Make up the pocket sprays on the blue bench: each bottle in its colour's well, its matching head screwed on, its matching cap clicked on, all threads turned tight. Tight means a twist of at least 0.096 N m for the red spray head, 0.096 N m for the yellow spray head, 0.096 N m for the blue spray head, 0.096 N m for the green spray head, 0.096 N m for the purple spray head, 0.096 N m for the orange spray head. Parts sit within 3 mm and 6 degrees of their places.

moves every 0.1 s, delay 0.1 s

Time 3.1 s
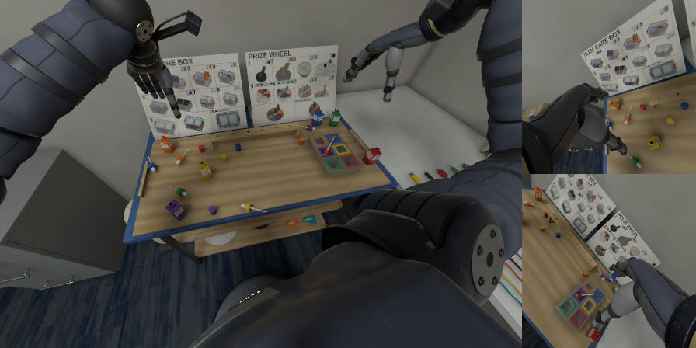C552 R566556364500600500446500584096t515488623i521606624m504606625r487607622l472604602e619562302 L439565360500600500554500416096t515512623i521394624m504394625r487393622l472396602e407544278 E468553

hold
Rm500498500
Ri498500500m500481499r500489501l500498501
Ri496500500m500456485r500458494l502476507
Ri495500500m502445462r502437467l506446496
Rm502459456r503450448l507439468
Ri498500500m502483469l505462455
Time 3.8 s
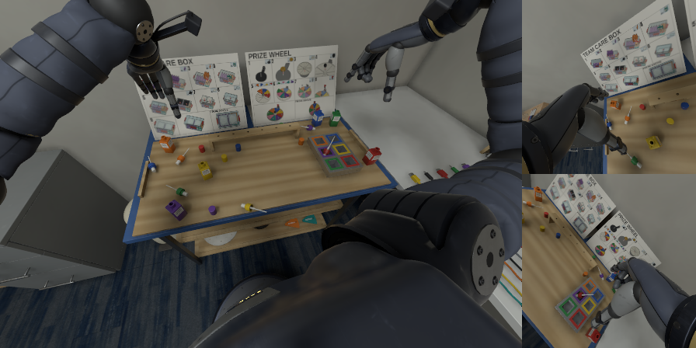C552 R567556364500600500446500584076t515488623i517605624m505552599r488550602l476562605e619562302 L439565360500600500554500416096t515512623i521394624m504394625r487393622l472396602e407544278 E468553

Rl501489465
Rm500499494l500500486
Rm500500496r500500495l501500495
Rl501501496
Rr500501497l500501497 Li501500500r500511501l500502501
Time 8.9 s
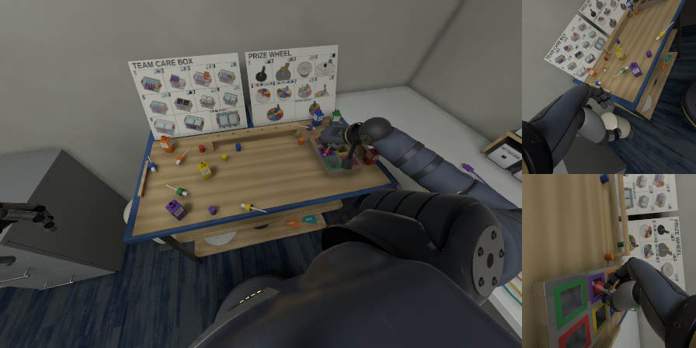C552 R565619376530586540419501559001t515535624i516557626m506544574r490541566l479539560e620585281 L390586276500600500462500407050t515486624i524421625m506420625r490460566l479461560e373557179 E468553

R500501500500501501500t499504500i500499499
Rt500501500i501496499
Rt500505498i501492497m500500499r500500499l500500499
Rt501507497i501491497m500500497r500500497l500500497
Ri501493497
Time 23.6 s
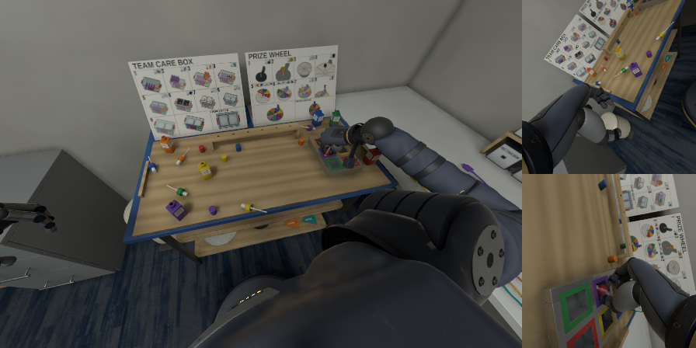C552 R564621373525591534420500560006t515532624i516562625m507544566r490542559l479540554e620585281 L390586276500600500462500407050t515486624i524421625m506420625r490460566l479461560e373557178 E468553

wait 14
R500495501
R500491501
R499489501
R499489501
R500490502
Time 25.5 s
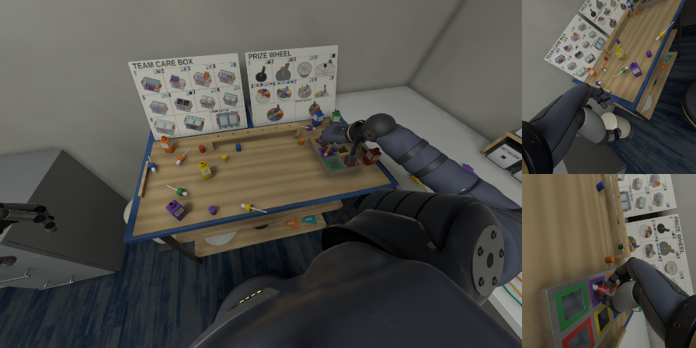C552 R564618374525591534420500560006t515533624i516562625m507544566r490542559l479540554e620584282 L390586276500600500462500407050t515486624i524421625m506420625r490460566l479461560e373557178 E468553

R500493501t501506499r500499501
R500496501
Rt500503499i500495499
R500499500t499502499i500496499r499500499
Rt499496501i499504501m500499508r500499506l500499506
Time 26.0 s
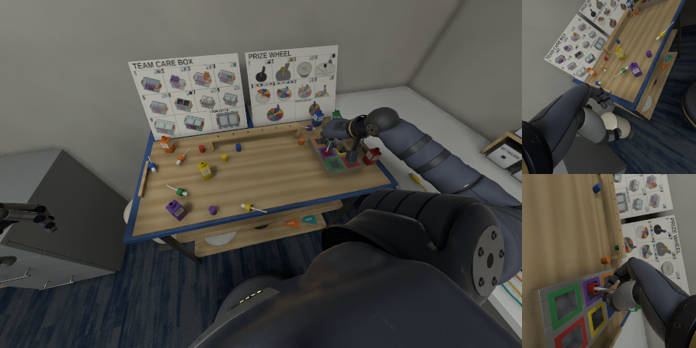C552 R564615374525591534420500560000t516539623i517555624m507544566r490541560l479540554e620584283 L390586276500600500462500407050t515486624i524421625m506420625r490460566l479461560e373557178 E468553

Rt499500501i499502501m500499506r500499504l500499504
Rm500500502r500500501l500500501
Rt500503499i500498499m500500497r500500497l500500498
Rt500496501i500503501m500500502r500500502l500500502
Rm500500502r500499503l500500502
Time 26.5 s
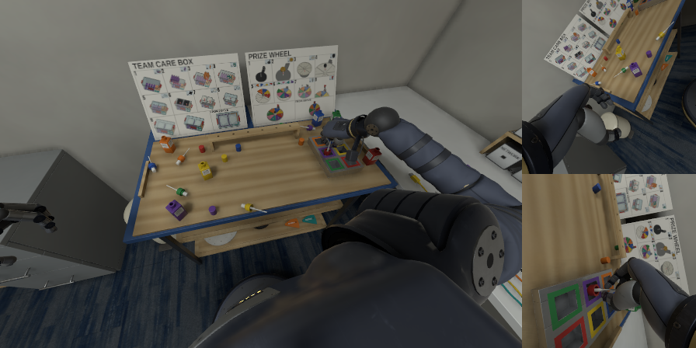C552 R564615374525591534420500560000t515538623i516556624m507544570r490541562l479540556e620584283 L390586276500600500462500407050t515486624i524421625m506420625r490460566l479461560e373557178 E468553

Rr500501503
Rm499500502r500500502l500500501
hold
hold
hold
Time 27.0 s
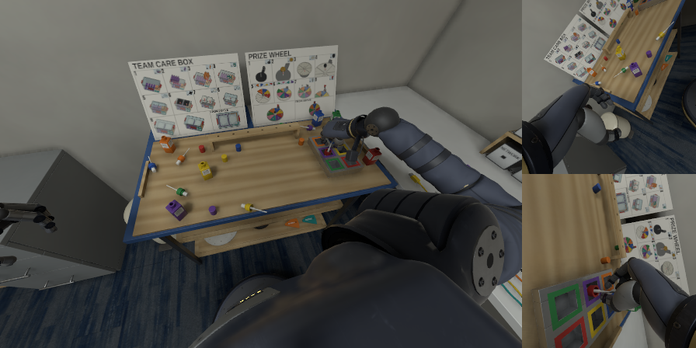C552 R564615374525591534420500560003t515534624i516560626m506543574r490540566l478539559e620584283 L390586276500600500462500407050t515486624i524421625m506420625r490460566l479461560e373557178 E468553

hold
hold
hold
hold
hold
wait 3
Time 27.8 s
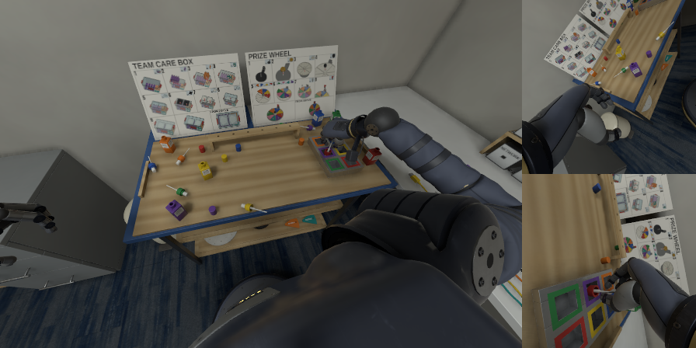C552 R564615374525591534420500560003t515534624i516560626m506543574r490540566l478539559e620584283 L390586276500600500462500407050t515486624i524421625m506420625r490460566l479461560e373557178 E468553

hold
hold
hold
hold
hold
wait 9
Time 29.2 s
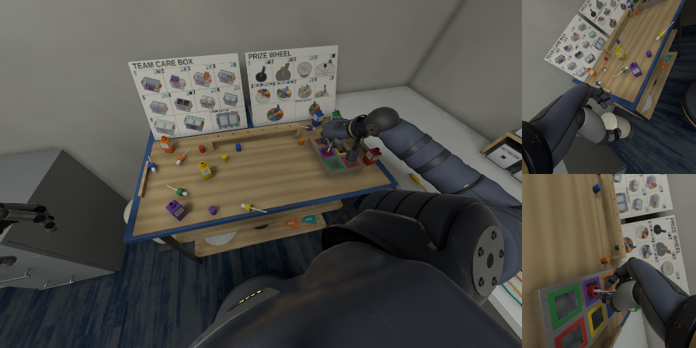C552 R564615374525591534420500560003t515534624i516560626m506543574r490540566l478539559e620584283 L390586276500600500462500407050t515486624i524421625m506420625r490460566l479461560e373557178 E468553

hold
hold
hold
hold
hold
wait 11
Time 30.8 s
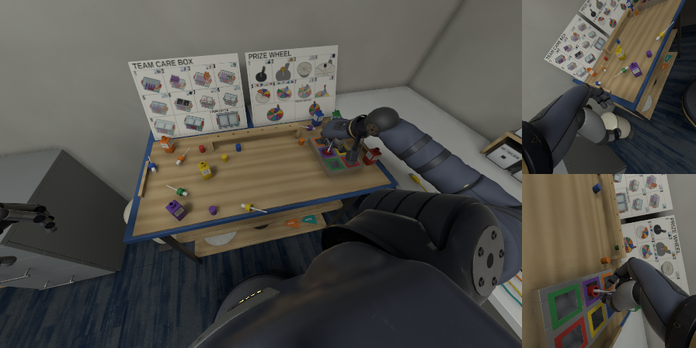C552 R564615374525591534420500560003t515534624i516560626m506543574r490540566l478539559e620584283 L390586276500600500462500407050t515486624i524421625m506420625r490460566l479461560e373557178 E468553

hold
hold
hold
hold
hold
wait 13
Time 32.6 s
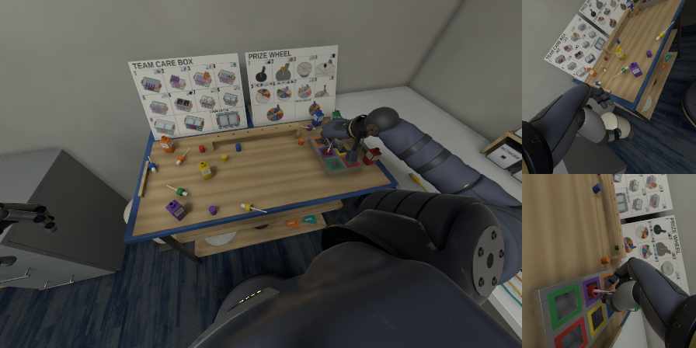C552 R564615374525591534420500560003t515534624i516560626m506543574r490540566l478539559e620584283 L390586276500600500462500407050t515486624i524421625m506420625r490460566l479461560e373557178 E468553

hold
hold
hold
hold
hold
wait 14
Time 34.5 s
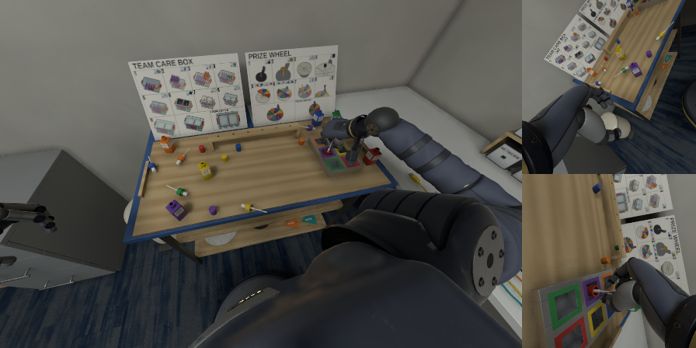C552 R564615374525591534420500560003t515534624i516560626m506543574r490540566l478539559e620584283 L390586276500600500462500407050t515486624i524421625m506420625r490460566l479461560e373557178 E468553

hold
hold
hold
hold
hold
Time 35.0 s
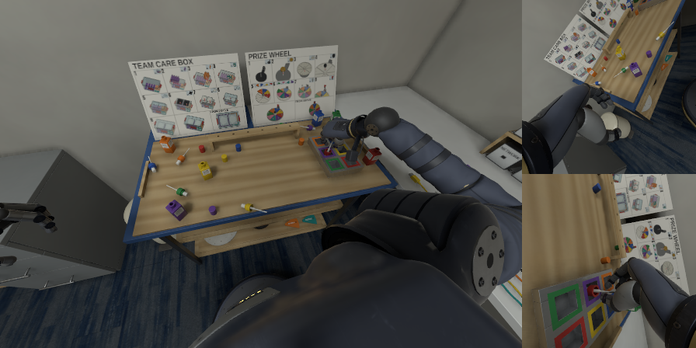C552 R564615374525591534420500560003t515534624i516560626m506543574r490540566l478539559e620584283 L390586276500600500462500407050t515486624i524421625m506420625r490460566l479461560e373557178 E468553

hold
Rt500494500i499506500
R501499500t500488500i499512500
R501498500
R501499499501500499500
R500500498505500496500
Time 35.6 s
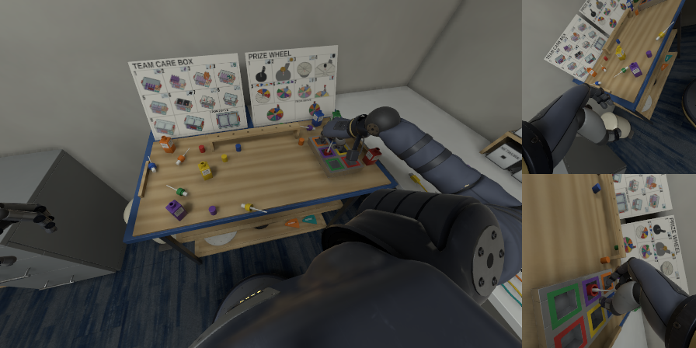C552 R564614374525591534420500560017t515524624i515569626m506544575r490540566l478539559e620584283 L390586276500600500462500407050t515486624i524421625m506420625r490460566l479461560e373557178 E468553

R499502496509500493500
R498502495511500491500
R498503495512500491500
R498503495513500491500
R498503495512500491500
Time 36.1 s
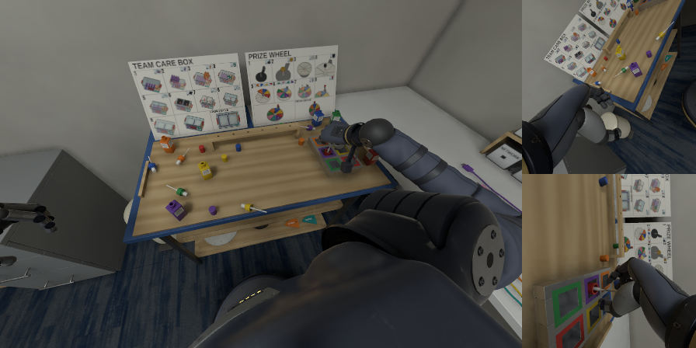C552 R564615373535581547420500560021t515522624i515572626m506544575r490540566l478539559e619587278 L390586276500600500462500407050t515486624i524421625m506420625r490460566l479461560e373557178 E468553

R499501496509500493500
R499501498507500495500e499504494
hold
R500500499501500499500
R500499500
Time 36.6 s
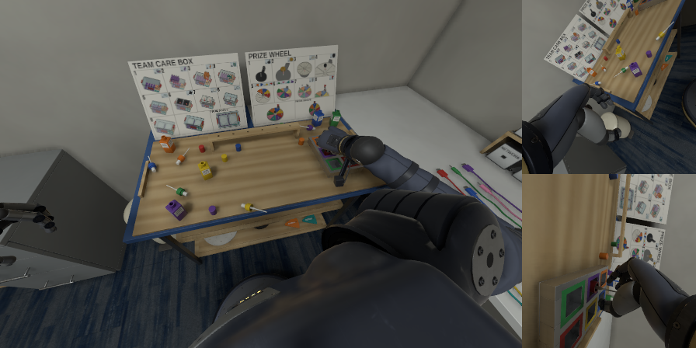C552 R564615372544568558420500560021t515522624i515572626m506544575r490540566l478539559e618590274 L390586276500600500462500407050t515486624i524421625m506420625r490460566l479461560e373557179 E468553

R500500500
hold
hold
R499505500t500503500i500497500
R499510499t500508499i500492499m500500498r500500498l501500499
R499511499t500503499i500497499m501500500r500500499l501500500
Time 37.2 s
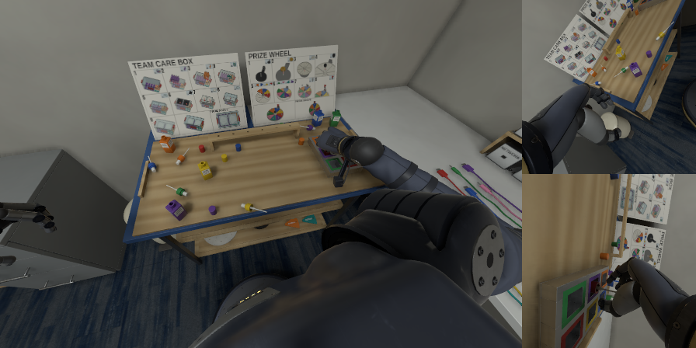C552 R564616372544568559420500560018t515523624i515570626m506543574r490540566l478539559e618590274 L390586276500600500462500407050t515486624i524421625m506420625r490460566l479461560e373557179 E468553

R500510500t500499500i499500500r499500500
R500509500t500497501m500500501r500500501l500500501
R500507500500499500500t500501501i500498501
R500504500t500504500i500495500
R500502500500499499500t500506500i501494500
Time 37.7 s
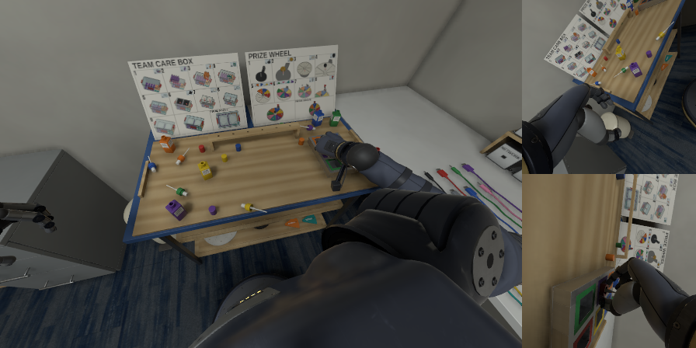C552 R564621372544568559420500559015t515526625i515568626m506543574r490540566l479539560e617592272 L390586276500600500462500407050t515486624i524421625m506420625r490460566l479461560e373557178 E468553

Rt500505500i500494500
Rt500502499i500496499
Rt501506498i501492497m500500499r500500499l500500499
R500500500500501501500t501511497i502488496m500500497r500500497l500500497
Rt502514496i502488496l501500497
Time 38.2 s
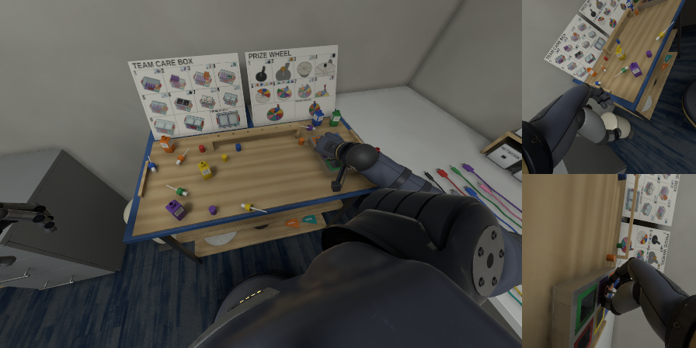C552 R564621372544568559419501559011t515527624i515563625m506543574r490540566l479539559e617592272 L390586276500600500462500407050t515486624i524421625m506420625r490460566l479461560e373557178 E468553

Rt502514496m500500497r500500497
Rt502514496i502488496m500500497r500500497l501501498
Ri502487496m500500497l500500498
Rm500500497r500500497l500500498
Rt502514496i502486496m500500497r500500497l500500498
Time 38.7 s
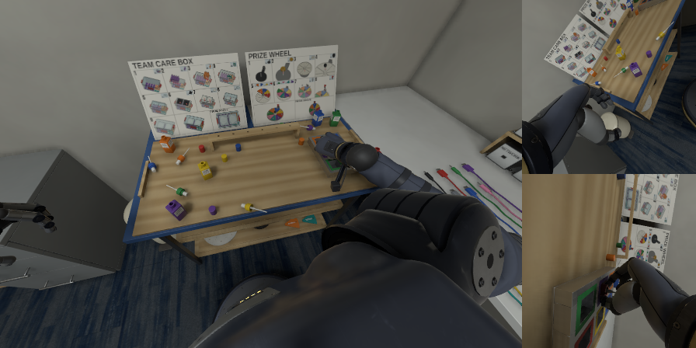C552 R564621372544568559420500560010t515529624i516563625m506544569r491540561l479540555e617592272 L390586276500600500462500407050t515486624i524421625m506420625r490460566l479461560e373557178 E468553

Rm500500497l500501498
Rm500500497r500501497l500501498
hold
Rm500501498l500501498
Rm500501498r499501499
hold
R500496500
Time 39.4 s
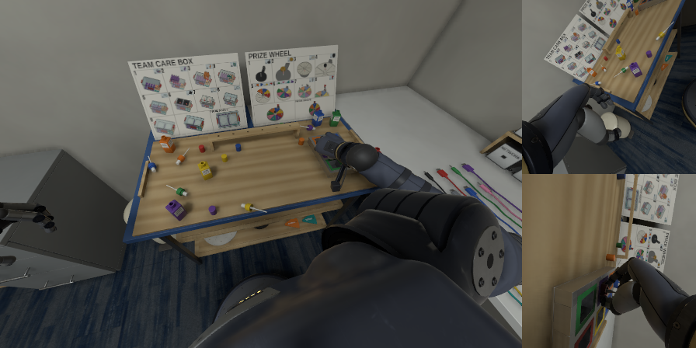C552 R564621372544568559420500560010t515529624i515563625m506545563r490541557l478541551e617592272 L390586276500600500462500407050t515486624i524421625m506420625r490460566l479461560e373557178 E468553

R500489500r500502499
R500483501
R500481501
R500482501
R499486501
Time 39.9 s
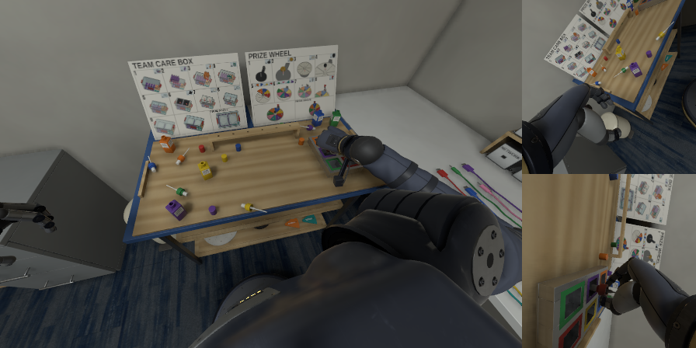C552 R564614372544568559420500560010t515529624i515563625m506545563r490543556l478541551e618590274 L390586276500600500462500407050t515486624i524421625m506420625r490460566l479461560e373557178 E468553

R500491501
hold
R500498500
hold
hold
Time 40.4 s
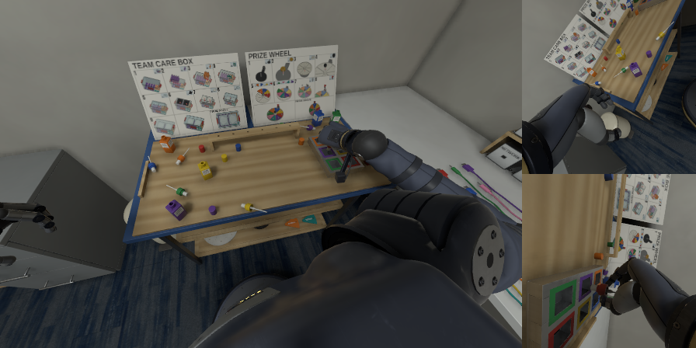C552 R564611372544568559420500560010t515529624i515563625m506545563r490543556l478541551e618589276 L390586276500600500462500407050t515486624i524421625m506420625r490460566l479461560e373557178 E468553

hold
R497496499497500502500
R493492497492499504500
R485495495485497508500
R478502493479495512500
R473505492475495514500
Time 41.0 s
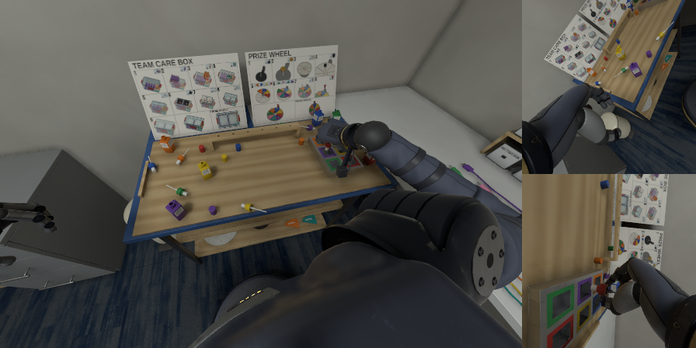C552 R560609371538577551418502558010t515529624i515563625m506545563r490543556l478541551e619585281 L390586276500600500462500407050t515486624i524421625m506420625r490460566l479461560e373557179 E468553

R471506492472495515500
R471507491471495516500e498478532
R470507491471494517500
R470507491471494517500
R470508492472495516500
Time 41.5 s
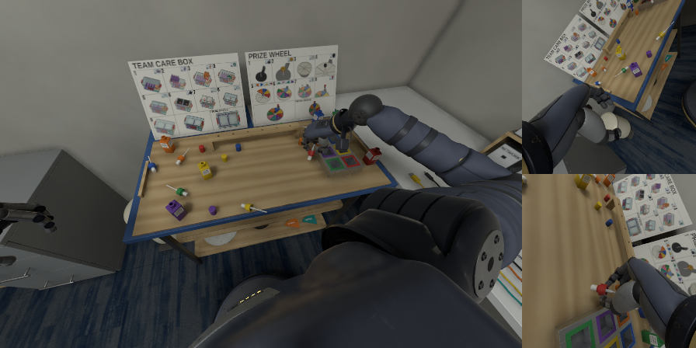C552 R544614364510599508412505547010t515529624i515563625m506545563r490543556l478541551e619575297 L390586276500600500462500407050t515486624i524421625m506420625r490460566l479461560e373557178 E468553

R471509492473495516500
R473509492474495515500
R479510494479496512500
R486513497486498509500
R493515499493500505500
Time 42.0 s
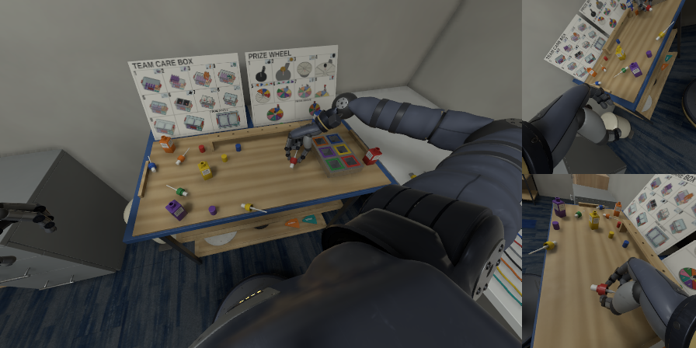C552 R529618358487591462407502537010t515529624i515563625m506545563r490543556l478541551e612556315 L390586276500600500462500407050t515486624i524421625m506420625r490460566l479461560e372557178 E468553

R498514499
R500509499
hold
hold
hold
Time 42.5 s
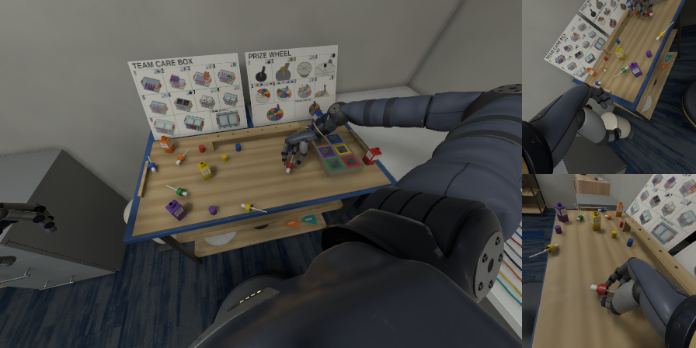C552 R527623358483588456407500537010t515529624i515563625m506545563r490543556l478541551e608547321 L390586276500600500462500407050t515486624i524421625m506420625r490460566l479461560e372557178 E468553

R500500500
hold
hold
R500504500
R500509500
R500510500
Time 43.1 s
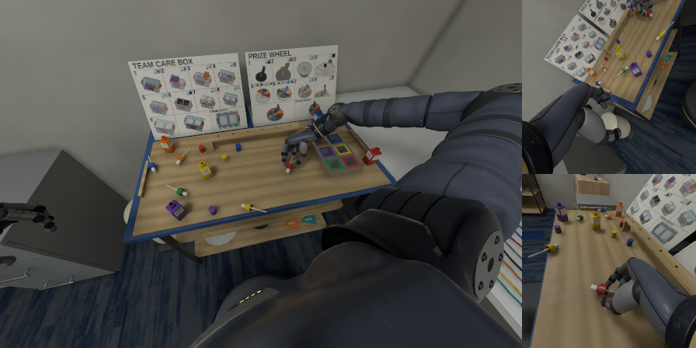C552 R527624358483588456407500537010t515529624i515563625m506545563r490543556l478541551e607547322 L390586276500600500462500407050t515486624i524421625m506420625r490460566l479461560e372557179 E468553

R500507501
R500504501
hold
R500500499500499500500
hold
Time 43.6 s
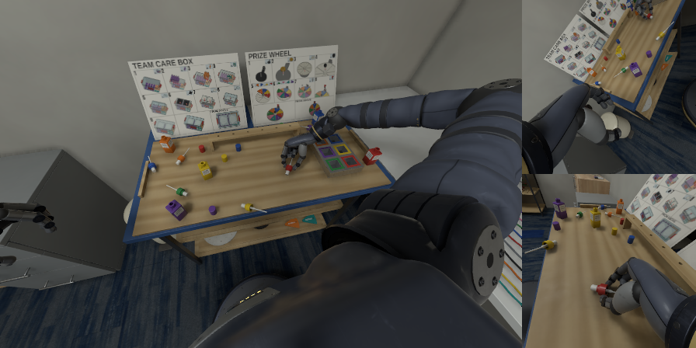C552 R527627358483588456407500537010t515529624i515563625m506545563r490543556l478541551e606546323 L390586276500600500462500407050t515486624i524421625m506420625r490460566l479461560e373557178 E468553

R500500500
hold
Rt502510498i501490497
Rt501504499i501496499
Rt500499500i500501500
R500499499t499498500i500502500
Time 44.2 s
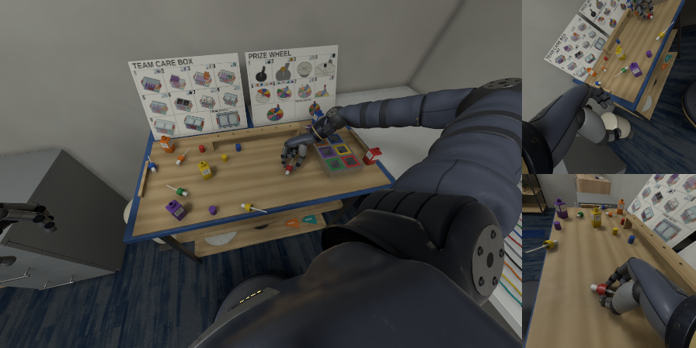C552 R527627358483588456407500536011t516528624i515564625m506545563r490543556l478541551e605546324 L390586276500600500462500407050t515486624i524421625m506420625r490460566l479461560e373557178 E468553

Rt500497500i500503500
R500499500500501499500t500496500i500504500
R500498501t500495500i500506500m500499505r500498504l500500503
R502490505500500500500t500497500m500498507l500499503
R503480509500498501500t500498500m500499508r500498507l501498506
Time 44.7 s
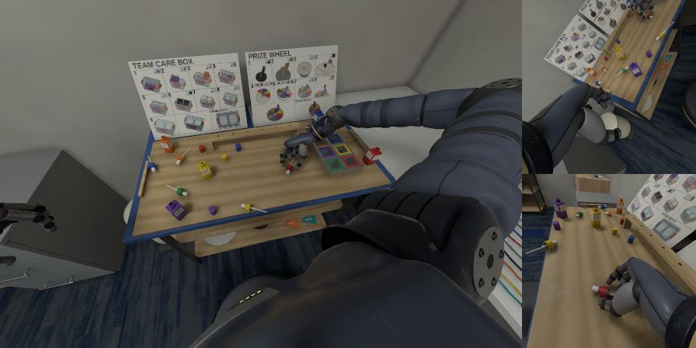C552 R527626358483588456407501537019t515523624i515570625m506544566r490542558l478541552e606546323 L390586276500600500462500407050t515486624i524421625m506420625r490460566l479461560e373557178 E468553

R499469508504497500500m500500506l500499504
R492462504508495499500m500501504r500500504l500500503
R482456494513491497500m500500502r500500502l500500502
R473454485518488496500m500500501r500500502
R469455481520487496500m500500501r500500502e499485499
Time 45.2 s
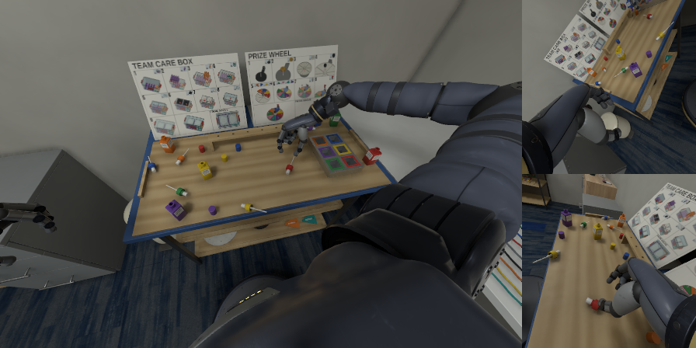C552 R522607360489594468404498527021t515522624i515572625m507543573r490541564l478540558e608546320 L390586276500600500462500407050t515486624i524421625m506420625r490460566l479461560e372557178 E468553

R470457481519487496500l500500501e493475503
R475464484516489496500e491472504
R481471487512491497500e490474503
R487480491508494499500l501499501
R492488495505496500500
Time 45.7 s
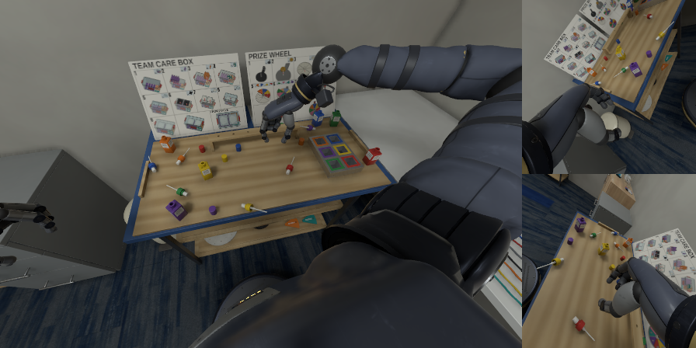C552 R510588352500600496400500506021t515522624i515572625m507543574r490541566l478540559e605533321 L390586276500600500462500407050t515486624i524421625m506420625r490460566l479461560e373557179 E468553

R496494498503498500500
hold
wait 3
Rt500499500i500502500m500500501
Rt500492502i501510502m499501512
Rt500480502i504522502m498513534
